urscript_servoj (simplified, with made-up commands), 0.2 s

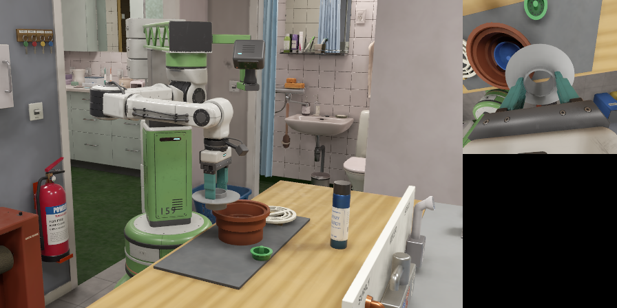R joints 55 92 -92 107 -88 87 5, 755 -6 170, 0 0 -100, 73 -68 0, 59. Torso joints 309. Base. Camera 2078 -364 591, -93 28 -22, 29 96 1
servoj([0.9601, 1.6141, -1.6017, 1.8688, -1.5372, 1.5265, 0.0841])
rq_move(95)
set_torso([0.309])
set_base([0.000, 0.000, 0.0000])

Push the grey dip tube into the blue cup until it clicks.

servoj([0.8746, 1.6166, -1.6042, 1.9404, -1.5355, 1.5202, 0.2403])
rq_move(112)
set_base([0.000, 0.000, 0.0001])
